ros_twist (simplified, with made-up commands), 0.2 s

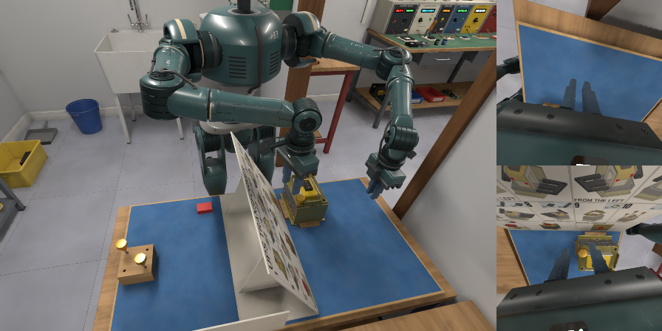R 485 -57 202, 0 0 -100, -100 -1 0, 36. L 541 226 105, 0 0 -100, 97 -23 0, 13. Base. Camera 869 -382 693, -67 34 -66, 42 91 4

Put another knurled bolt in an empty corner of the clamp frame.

right_twist: {linear: {x: -0.001, y: -0.195, z: 0.187}, angular: {x: 0.00, y: 0.01, z: 0.86}}
right_gripper: {position: 0.036}
left_twist: {linear: {x: 0.000, y: 0.000, z: 0.000}, angular: {x: 0.00, y: 0.00, z: 0.00}}
left_gripper: {position: 0.013}
cmd_vel: {linear: {x: 0.000, y: 0.000}, angular: {z: 0.00}}
